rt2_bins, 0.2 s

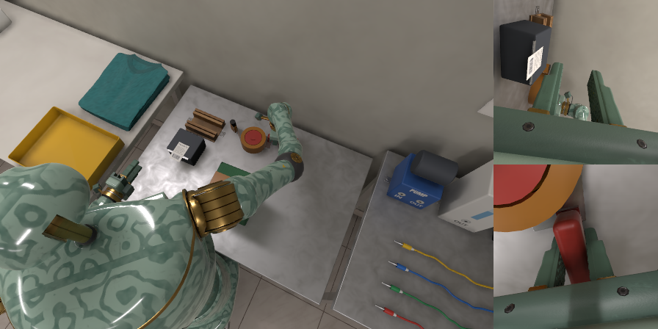R 409 -564 742, 0 0 -100, 85 -53 0, 22. L 417 0 890, 70 -70 -14, 10 -9 99, 29. Base. Camera -143 -255 1887, 39 -12 -91, -34 -94 -2

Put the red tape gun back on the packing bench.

0 128 128 124 127 129 128 139 128 128 128 128 128 128 187 128 128 128
